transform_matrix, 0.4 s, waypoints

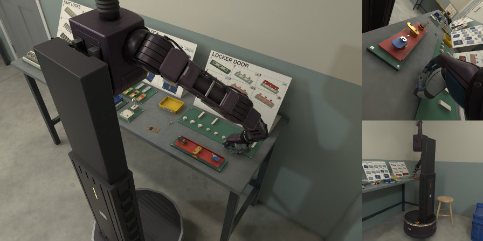R 362 -310 814, 0 0 -100, -4 100 0, 14, tips 14 21 91, 14 56 92, 6 38 54, -8 34 49, -18 33 45. Base. Camera -435 -694 1803, 55 48 -68, 65 -76 0
matrix: -0.999 -0.044 0.002 0.362 -0.044 0.999 -0.003 -0.310 -0.002 -0.004 -1.000 0.814; gripper: 0.014; thumb: 0.014 0.021 0.091; index: 0.014 0.056 0.092; middle: 0.006 0.038 0.054; ring: -0.008 0.034 0.049; little: -0.018 0.033 0.045
base: 0.000 0.000 0.000

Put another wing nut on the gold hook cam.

matrix: -0.949 -0.315 -0.002 0.326 -0.315 0.949 0.003 -0.270 0.001 0.003 -1.000 0.861; gripper: 0.000; thumb: 0.015 0.022 0.090; index: 0.015 0.051 0.090; little: -0.018 0.035 0.044
base: 0.000 0.000 -0.001
